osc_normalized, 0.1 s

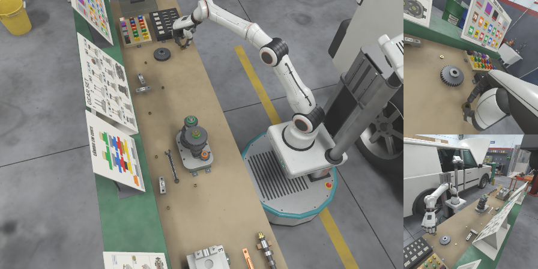R 504 -667 856, 0 1 -100, 73 -68 -1, 5, tips 22 48 174, 23 87 176, 9 62 101, -14 57 90, -30 56 81. Base. Camera 790 641 2060, -15 -50 -85, -96 28 1

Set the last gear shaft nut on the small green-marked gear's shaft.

[0.000, -0.002, -0.030, -0.002, 0.006, 0.001, 0.71, 0.000, 0.000, 0.000, 0.000, 0.000, 0.000, 0.000, 0.000, 0.000, 0.000, 0.000, 0.000, 0.000, 0.000, 0.000, 0.000, 0.000, 0.000]
